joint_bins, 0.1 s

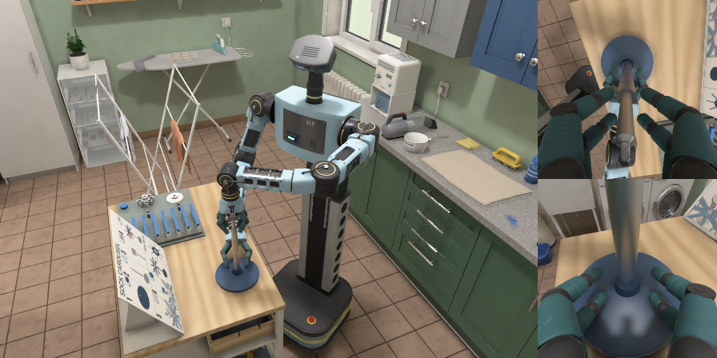R joints 7 19 -39 88 34 -23 73, 516 -12 45, 64 59 -50, 67 -74 0, 55, tips 19 -36 131, 19 36 131, -19 36 131, -19 -35 131. L joints 83 6 -85 68 82 -91 -162, 518 -13 233, 0 0 -100, 73 -68 0, 30, tips 19 23 131, 19 -24 131, -19 -21 131, -19 21 131. Torso joints 852. Base. Camera 1239 735 1155, -64 -52 -57, -63 78 -1

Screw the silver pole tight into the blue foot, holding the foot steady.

128 128 128 128 128 128 128 128 128 128 128 128 128 128 128 128 128 128 128 128 127 125 130 122 126 127 167 67 128 128 128 128 128 128 128 128 128 128 129 128 128 128 128 128
